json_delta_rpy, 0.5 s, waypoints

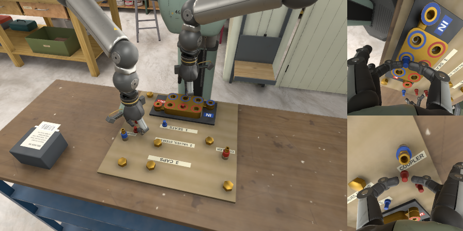R 548 -135 26, -2 -3 -100, -48 -88 4, 24, tips 0 -22 128, 23 101 131, 0 20 131, -23 103 129. L 359 29 85, -4 -2 -100, 94 35 -4, 7, tips 0 14 128, 23 -77 145, 0 -10 130, -23 -79 145. Base. Camera 1013 140 618, -68 -18 -71, -24 97 -2

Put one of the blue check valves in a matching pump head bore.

{"right": {"position": {"x": 0.2, "y": -0.1, "z": -0.2}, "thumb": {"thumb_x": 0.0, "thumb_y": 0.1, "thumb_z": 0.1}, "index": {"index_x": 0.0, "index_y": 2.9, "index_z": -2.9}, "middle": {"middle_x": 0.0, "middle_y": 0.3, "middle_z": 0.1}, "ring": {"ring_x": 0.0, "ring_y": -0.5, "ring_z": 0.6}}, "left": {"position": {"x": 4.1, "y": -7.7, "z": -14.7}, "grip": 0.00, "thumb": {"thumb_x": 0.0, "thumb_y": -3.7, "thumb_z": -2.1}, "index": {"index_x": 0.0, "index_y": -0.1, "index_z": -0.1}, "middle": {"middle_x": 0.0, "middle_y": 7.5, "middle_z": -3.7}, "ring": {"ring_x": 0.0, "ring_y": 0.4, "ring_z": 0.2}}}
